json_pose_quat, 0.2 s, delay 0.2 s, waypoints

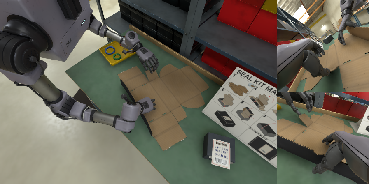R 337 -42 27, -28 23 -93, 72 70 -4, 95, tips 16 -6 124, 26 104 125, 5 104 125, -16 103 122, -39 101 104. L 330 179 80, 41 -30 -86, -69 52 -51, 51, tips 14 -13 124, 23 -79 125, 5 -79 125, -14 -80 122, -35 -80 110. Base. Camera 475 -432 841, -19 49 -85, 96 26 -6
{"right": {"position": [0.337, -0.042, 0.027], "rotation": [0.175, -0.386, -0.904, -0.053], "gripper": 0.095, "thumb": [0.016, -0.006, 0.124], "index": [0.026, 0.104, 0.125], "middle": [0.005, 0.104, 0.125], "ring": [-0.016, 0.103, 0.122], "little": [-0.039, 0.101, 0.104]}, "left": {"position": [0.330, 0.179, 0.080], "rotation": [0.123, -0.431, 0.862, -0.236], "gripper": 0.051, "thumb": [0.014, -0.013, 0.124], "index": [0.023, -0.079, 0.125], "middle": [0.005, -0.079, 0.125], "ring": [-0.014, -0.080, 0.122], "little": [-0.035, -0.080, 0.110]}, "base": [0.000, 0.000, 0.000]}

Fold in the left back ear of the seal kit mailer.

{"right": {"position": [0.330, -0.044, 0.017], "rotation": [0.195, -0.385, -0.902, -0.034], "index": [0.026, 0.103, 0.125], "middle": [0.005, 0.105, 0.125], "ring": [-0.015, 0.095, 0.124], "little": [-0.039, 0.100, 0.104]}, "left": {"position": [0.331, 0.175, 0.080], "rotation": [0.123, -0.433, 0.860, -0.241], "gripper": 0.029, "thumb": [0.019, -0.027, 0.122], "index": [0.023, -0.080, 0.125], "middle": [0.005, -0.080, 0.125], "ring": [-0.014, -0.079, 0.122]}}
